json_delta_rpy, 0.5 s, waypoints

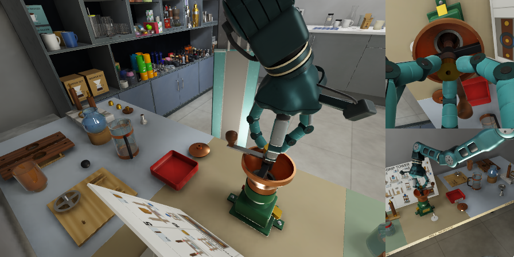R 591 36 217, 1 0 -100, 26 -97 1, 21, tips 0 -20 150, 15 9 150, -17 10 150. Base. Camera 873 -66 447, -81 -15 -56, -16 99 -3

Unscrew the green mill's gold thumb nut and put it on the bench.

{"arm": {"position": {"x": -0.7, "y": 0.0, "z": 8.6}, "rotation": {"roll": 0.3, "pitch": 0.5, "yaw": 8.9}, "grip": 0.04, "thumb": {"thumb_x": 0.0, "thumb_y": 20.3, "thumb_z": -10.8}, "index": {"index_x": -26.0, "index_y": -15.0, "index_z": -18.1}, "middle": {"middle_x": 26.5, "middle_y": -15.5, "middle_z": -18.5}}, "base": {"forward": -0.1, "left": 0.0, "turn_left": 0.0}}
